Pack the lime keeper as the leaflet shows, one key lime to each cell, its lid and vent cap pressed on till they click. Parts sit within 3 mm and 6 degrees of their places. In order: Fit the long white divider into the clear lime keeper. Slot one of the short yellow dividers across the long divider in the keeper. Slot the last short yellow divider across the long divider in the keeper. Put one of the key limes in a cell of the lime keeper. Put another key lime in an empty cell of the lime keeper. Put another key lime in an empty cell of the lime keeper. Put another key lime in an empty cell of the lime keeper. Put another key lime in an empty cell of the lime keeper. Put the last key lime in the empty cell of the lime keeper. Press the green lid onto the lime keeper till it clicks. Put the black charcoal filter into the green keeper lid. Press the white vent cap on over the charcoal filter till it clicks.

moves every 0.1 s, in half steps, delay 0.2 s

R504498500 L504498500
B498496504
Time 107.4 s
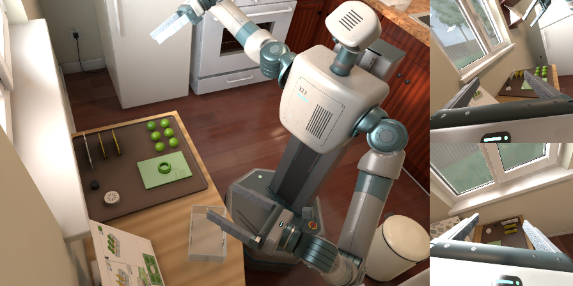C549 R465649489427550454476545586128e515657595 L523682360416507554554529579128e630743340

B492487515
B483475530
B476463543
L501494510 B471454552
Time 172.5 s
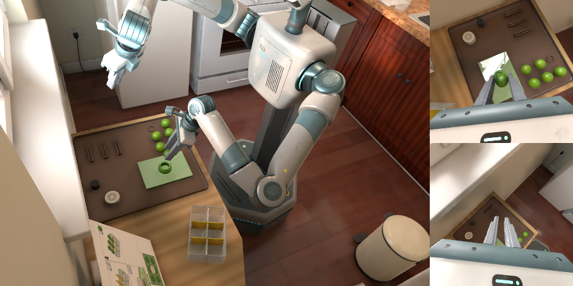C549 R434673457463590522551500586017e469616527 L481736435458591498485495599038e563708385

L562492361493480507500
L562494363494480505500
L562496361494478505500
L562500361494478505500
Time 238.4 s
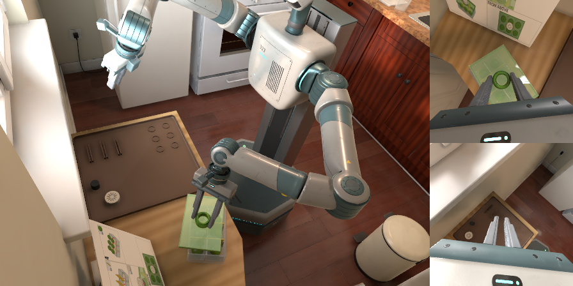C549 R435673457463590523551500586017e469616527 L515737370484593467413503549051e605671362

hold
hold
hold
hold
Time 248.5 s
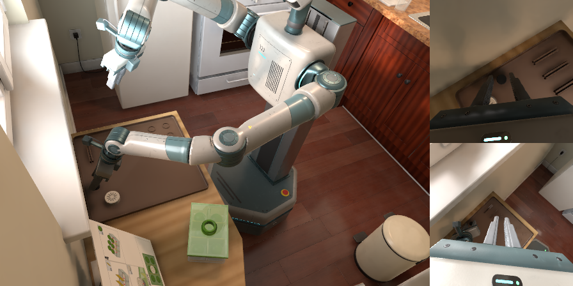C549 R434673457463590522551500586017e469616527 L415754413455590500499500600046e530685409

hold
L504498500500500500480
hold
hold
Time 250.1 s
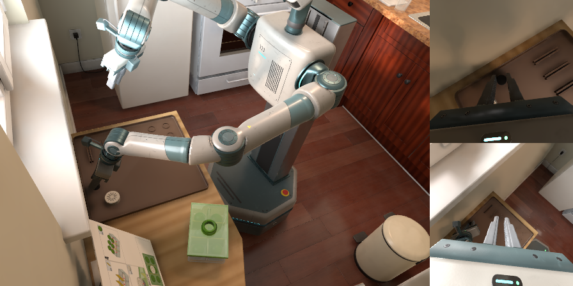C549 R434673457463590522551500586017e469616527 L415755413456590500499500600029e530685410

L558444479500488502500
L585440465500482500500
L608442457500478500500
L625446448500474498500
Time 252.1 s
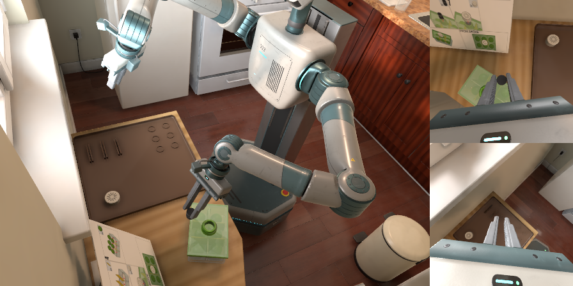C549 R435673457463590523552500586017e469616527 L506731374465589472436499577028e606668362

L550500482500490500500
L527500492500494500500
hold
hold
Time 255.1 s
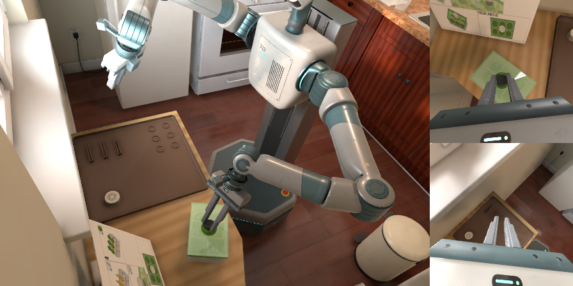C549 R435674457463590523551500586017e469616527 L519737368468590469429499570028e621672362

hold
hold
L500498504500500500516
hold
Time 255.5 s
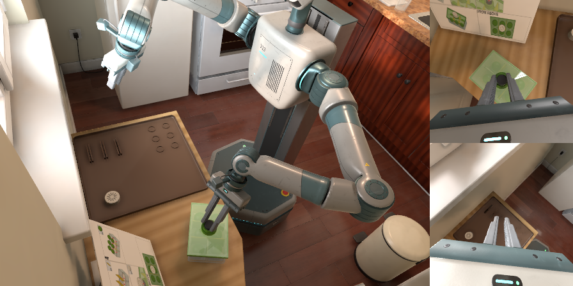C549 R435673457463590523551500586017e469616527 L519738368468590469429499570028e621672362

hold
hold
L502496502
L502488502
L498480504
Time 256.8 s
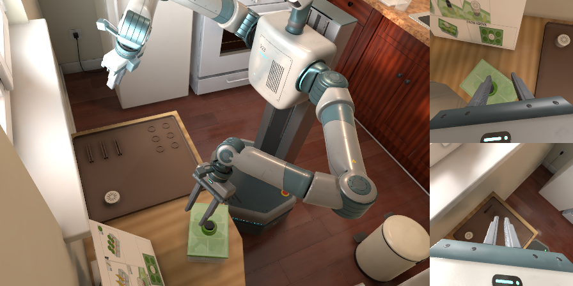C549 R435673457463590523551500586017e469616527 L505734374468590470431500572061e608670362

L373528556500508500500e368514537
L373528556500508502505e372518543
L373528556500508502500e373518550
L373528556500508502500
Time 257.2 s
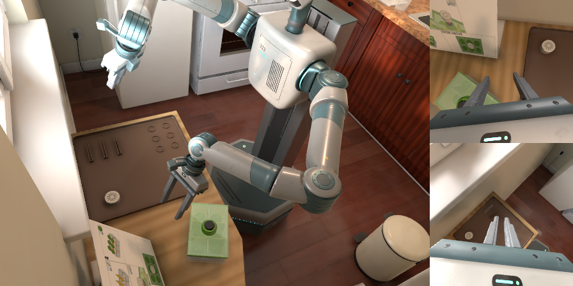C549 R435673457463590523551500586017e469616527 L485739382467590471434500575072e587672366

L373528556500508502500
L373528556500508502500
L373530556498508502500
L373528556498508502500
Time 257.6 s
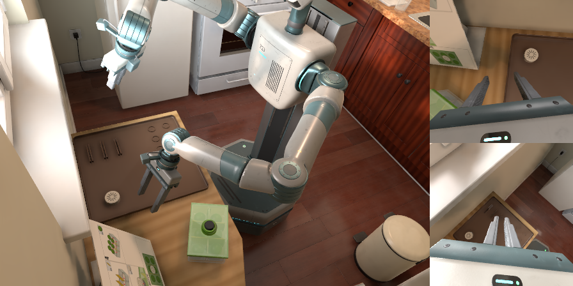C549 R434673457463590523551500586017e469616527 L465744390466590473437500578072e568675374

L383526550498508502500
L396522545500508502500
L421516535
L446510526500504502500
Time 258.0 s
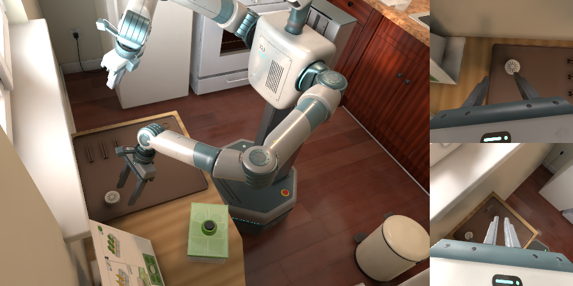C549 R434673457463590523551500586017e469616527 L445749399465590474441500580072e550679386

L469504513
hold
hold
hold
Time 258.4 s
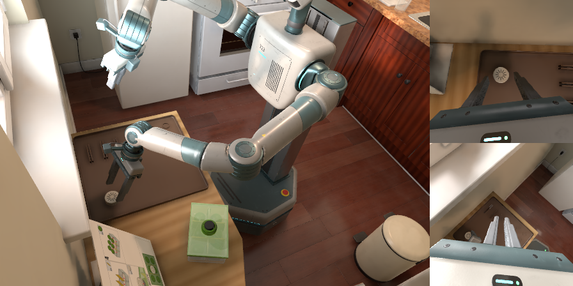C549 R434673457463590522551500586017e469616527 L436751403464590475442500582072e541681395

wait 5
L504498500
hold
hold
L502498500
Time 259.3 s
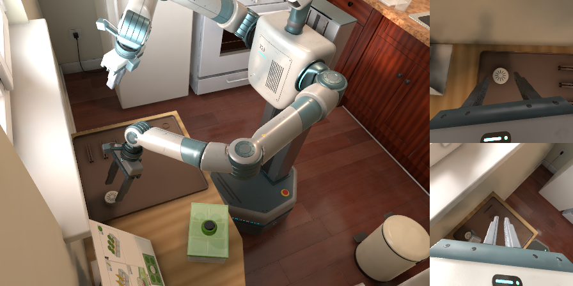C549 R434673457463590522551500586017e469616527 L435751403464590475442500582072e541681395

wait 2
L500502500
L500508498
L497518494
L495524492500500500496
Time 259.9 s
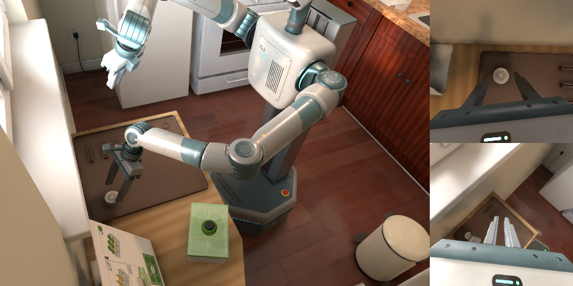C549 R434673457463590522551500586017e469616527 L435751402464590475442500582072e541681395

L491530491
L491530493
L492524495
L494516496
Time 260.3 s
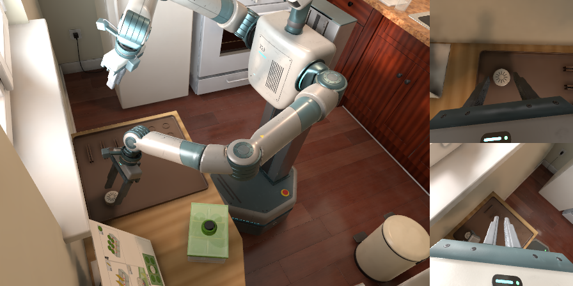C549 R434673457463590522551500586017e469616527 L434756401464590475442500582068e541683396

hold
hold
hold
L502498500500500500460
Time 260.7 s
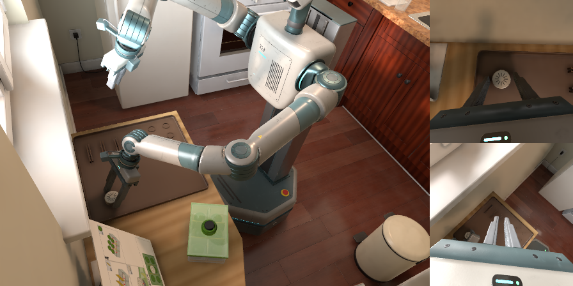C549 R434673457463590522551500586017e469616527 L433759400464590475442500582068e540685397

L502498502500500500460
L502498502500500500460
L502498502500500500490
L502498502500500500490
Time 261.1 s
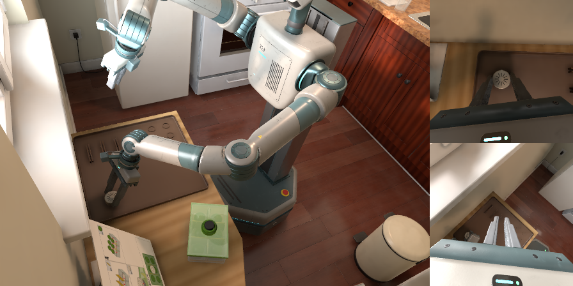C549 R434673457463590522551500586017e469616527 L433759400464590475442500582050e540685397

L502498500500500500490
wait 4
L504490500
L506478501
L520462496
L537448489
L564438477e549462446
L587434471
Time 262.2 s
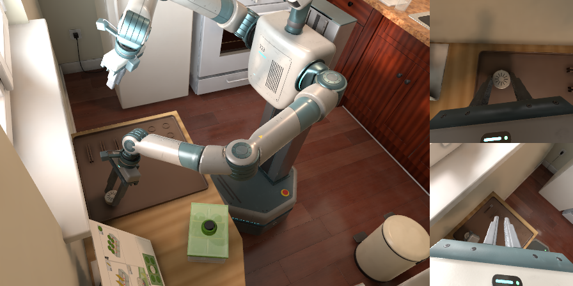C549 R434674457463590522551500586017e469616527 L434756400464590475442500582050e540684396

L607440463
L620444460
L626452456500498498500
L630454455
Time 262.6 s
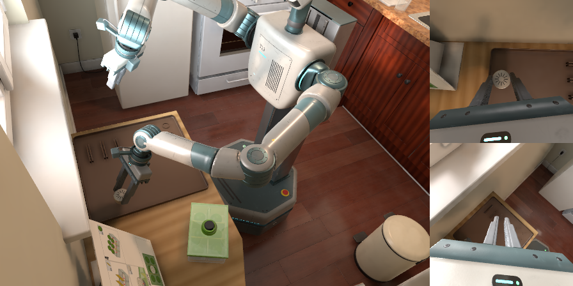C549 R434673457463590522551500586017e469616527 L445747396464590474442500582050e550678386

L632460455
L632464455e617476442
L634468455502498498500
L634472453
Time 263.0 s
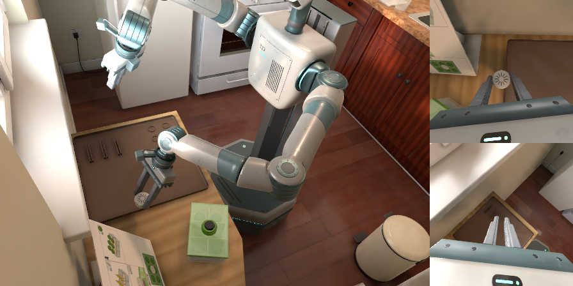C549 R435673457463590523551500586017e469616527 L465740388464590474442500581050e568674374

L634476453
L634480453500498498500
L634484453
L634488455
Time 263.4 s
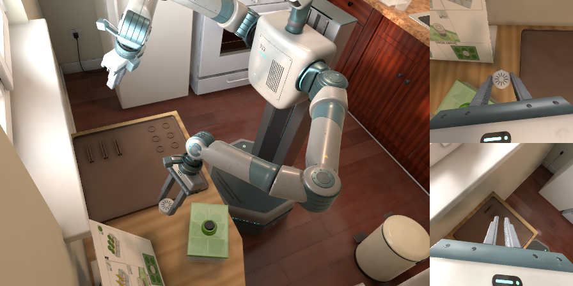C549 R435673457463590523551500586017e469616527 L486735381464590474441500581050e589671366

L624494458e628494487
L611498465500498498500
L585500473
L560500483
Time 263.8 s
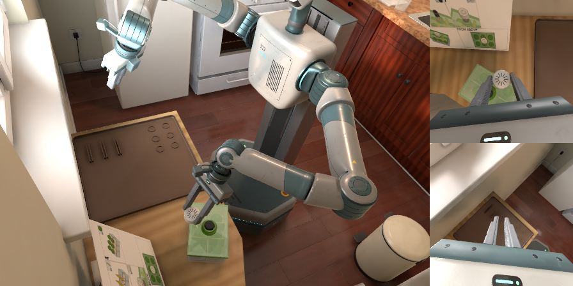C549 R435673457463590523551500586017e469616527 L507733373464590474441500581050e611670362

L533500491
hold
L506498501
hold
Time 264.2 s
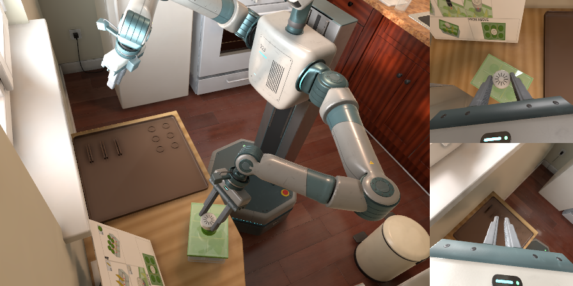C549 R435673457463590523551500586017e469616527 L519734369465590474440500580050e623670362

hold
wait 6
L500500504
L500502504500500502500
L502506504
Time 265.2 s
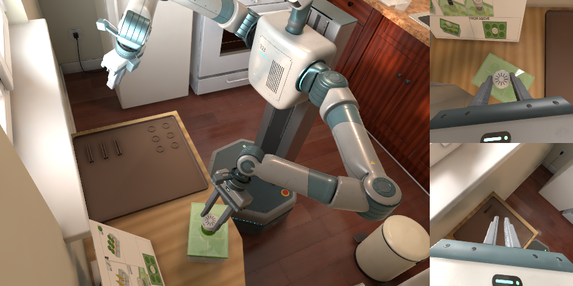C549 R435673457463590523551500586017e469616527 L519734369466590474440500580050e624670362

L502510502
L502516502
L502518502
L502520502
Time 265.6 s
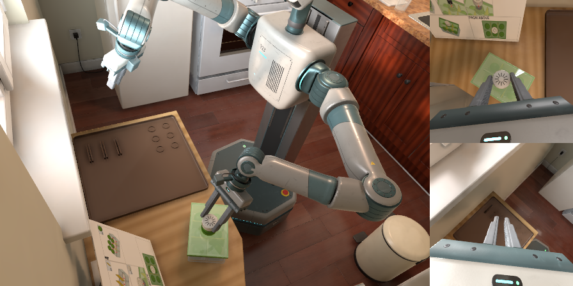C549 R435673457463590523551500586017e469616527 L519735369465590474440500580050e624670362

L502518502
L500512502
L500508504
hold
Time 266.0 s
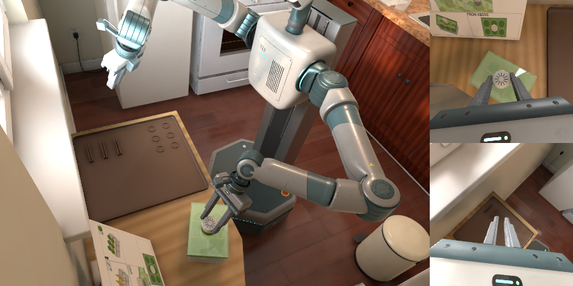C549 R435673457463590523551500586017e469616527 L519739369465590474440500580050e624672362

hold
hold
hold
hold
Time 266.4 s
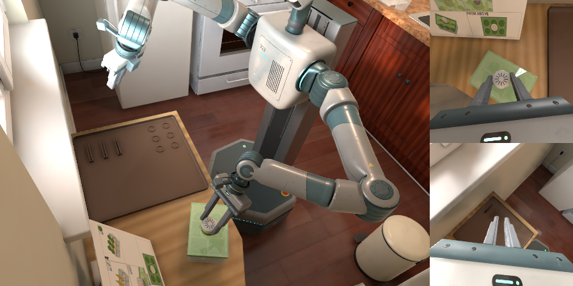C549 R435673457463590523551500586017e469616527 L519739369465590474440500580050e624672362

hold
L502506504
L502512504
L502518504
L502522504
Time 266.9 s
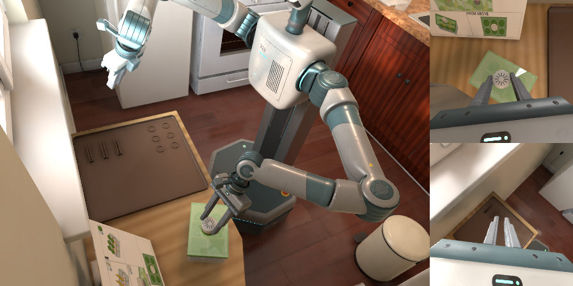C549 R435673457463590523551500586017e469616527 L519739369465590474440500580050e624672362

L502524504
hold
hold
L502522504
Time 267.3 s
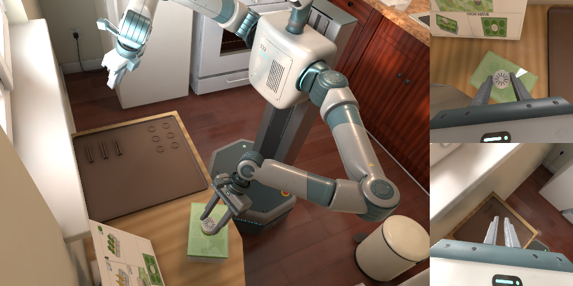C549 R435673457463590522551500586017e469616527 L519740368464589473440500580050e625673362

hold
hold
hold
hold
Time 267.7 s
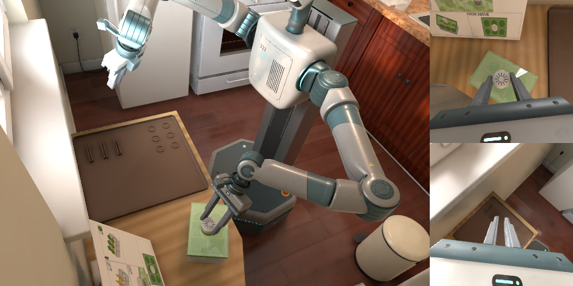C549 R435673457463590522551500586017e469616527 L519740368464589473440500580050e625673362

hold
L502510504
L502500504502500496518
hold
L500494502
hold
L502490504
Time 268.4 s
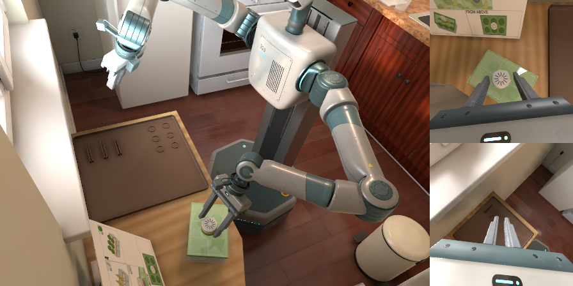C549 R434674457463590523551500586017e469616527 L519741369465590474440500580068e624673362

L500490504
L500484502
L502468504
L507452509500500502503e504476498
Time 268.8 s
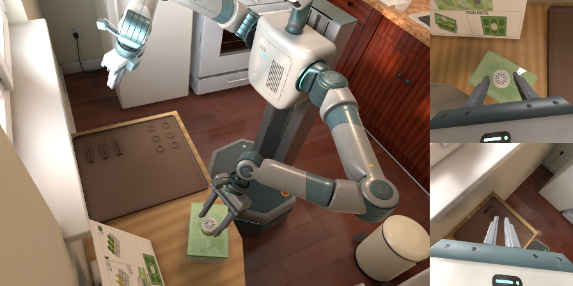C549 R435673457463590522551500586017e469616527 L520739369465590474440500580068e624673362

L515434517
L524420526498500500504
L533412535
L539408541500500500504
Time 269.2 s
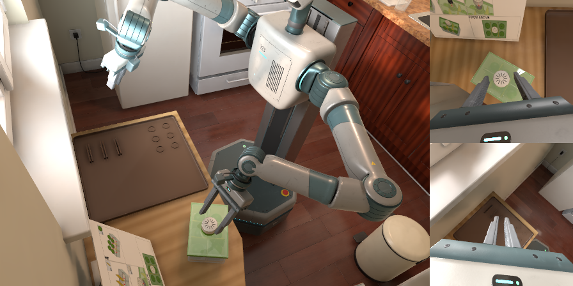C549 R435673457463590523551500586017e469616527 L520733370465590474440500580071e625670362

L540412544500500500500
L539420541
L529438533
L520456524
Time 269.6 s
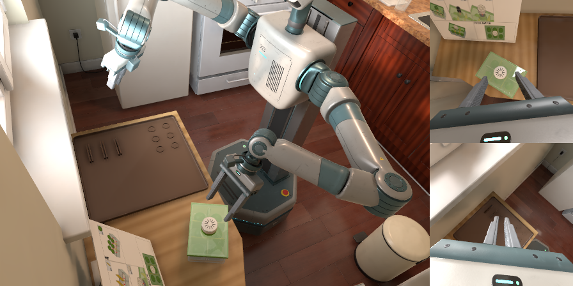C549 R435673457463590523551500586017e469616527 L526720375464590473440500580079e629665362

L513474515
hold
hold
hold
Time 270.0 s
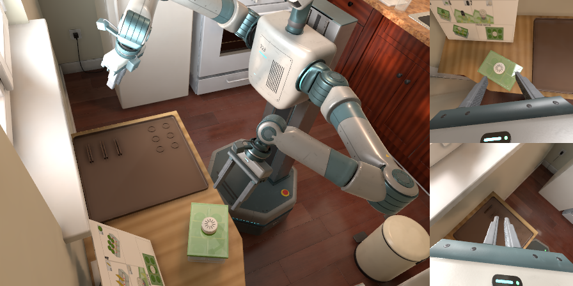C549 R435673457463590523551500586017e469616527 L530711379464590473440500580079e630662362

L500498502
hold
hold
hold
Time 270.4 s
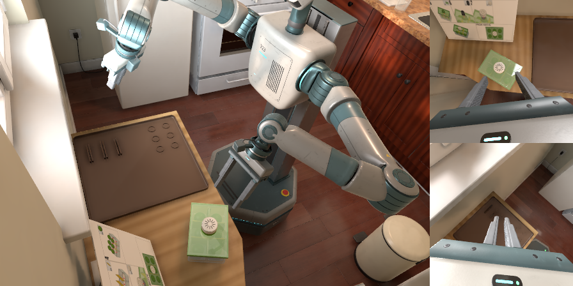C549 R435673457463590523551500586017e469616527 L530711379465590474440500580079e630662362

hold
hold
hold
hold
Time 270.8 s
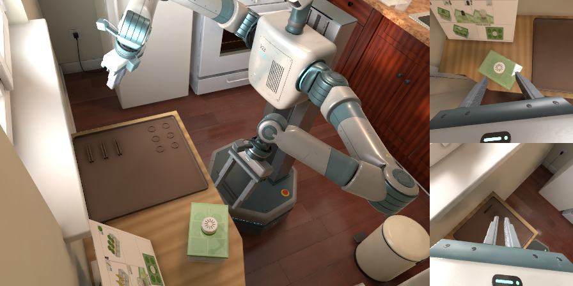C549 R435673457463590523551500586017e469616527 L530711379465590474440500580079e630662362

done
